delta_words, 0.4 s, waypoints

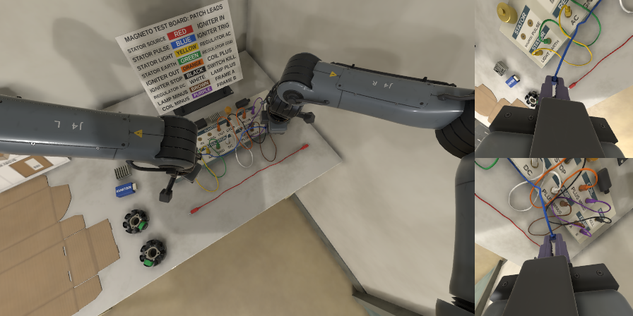R 112 568 364, -4 97 26, -3 -26 97, 11. L -165 568 200, -20 97 16, 84 25 -48, 11. Base. Head -3 66. Camera 737, 0 92 40, 100 0 0

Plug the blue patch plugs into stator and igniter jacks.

R left 124 down 2 away 21 cw 13 tipleft 23 close 11 L left 31 down 2 away 76 tipaway 20 ccw 13 tipright 11 close 11 B500500500 E499500
